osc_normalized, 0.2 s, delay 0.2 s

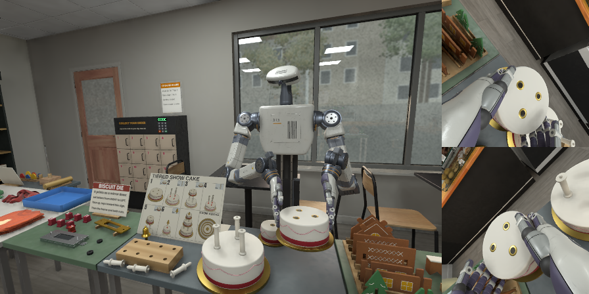R 575 75 241, 27 91 -30, 77 -40 -50, 33, tips 55 104 74, 26 147 89, 4 157 97, -19 147 95, -39 121 88. L 580 103 254, 40 -85 -35, -59 -53 61, 29, tips 55 -104 74, 27 -143 97, 5 -154 101, -18 -144 99, -40 -123 85. Base. Camera 1403 73 588, -93 -32 -16, -32 95 -4

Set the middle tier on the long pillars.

[0.028, -0.145, 0.134, 0.000, 0.004, -0.078, 0.64, 0.000, 0.000, 0.000, 0.001, 0.000, 0.008, 0.000, 0.000, 0.000, 0.001, -0.003, 0.010, 0.000, 0.000, 0.000, 0.028, -0.152, 0.137, 0.012, -0.009, -0.075, 0.70, 0.000, 0.000, 0.000, 0.000, 0.000, 0.000, 0.000, 0.000, 0.000, 0.001, -0.006, -0.006, 0.000, 0.000, 0.000, 0.000, 0.000, 0.000]
